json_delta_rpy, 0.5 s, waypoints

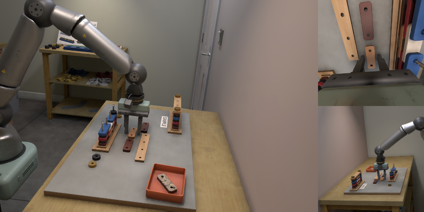R 123 -472 32, 0 0 -100, 2 100 0, 37. Base. Camera -752 -579 501, 93 2 -38, 5 -99 8

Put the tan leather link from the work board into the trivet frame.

{"arm": {"position": {"x": 0.5, "y": 0.0, "z": 0.1}, "rotation": {"roll": -0.1, "pitch": 0.0, "yaw": 0.0}, "grip": 0.21}, "base": {"forward": 0.1, "left": 0.0, "turn_left": 0.0}}
